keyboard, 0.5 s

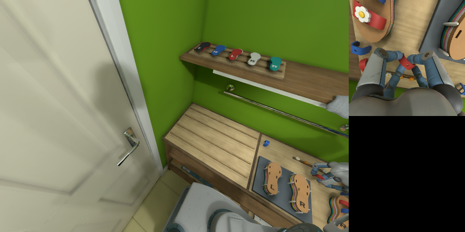R 775 682 135, 0 100 0, -43 0 90, 41, tips 0 -28 158, 15 0 155, 0 32 158, -16 0 155. Base. Camera 1496, 0 77 64, 100 0 0

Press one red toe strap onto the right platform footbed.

> a73 r42 s13 q17 x15
